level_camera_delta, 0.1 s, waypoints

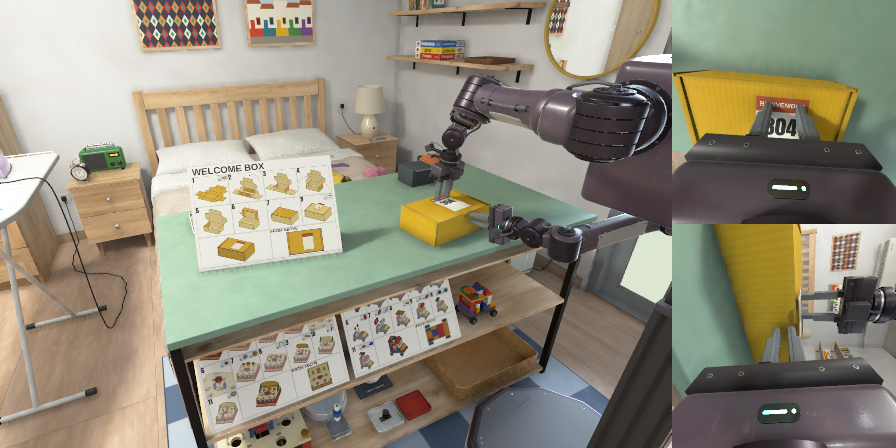R 427 544 1091, -53 18 83, -9 -98 15, 10. L 351 514 1207, -6 99 10, 84 0 54, 34. Base. Camera 613, -1 45 89, 100 2 0

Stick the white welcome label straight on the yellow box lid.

R497502504501500500500 L530510440499500500500 B500500500
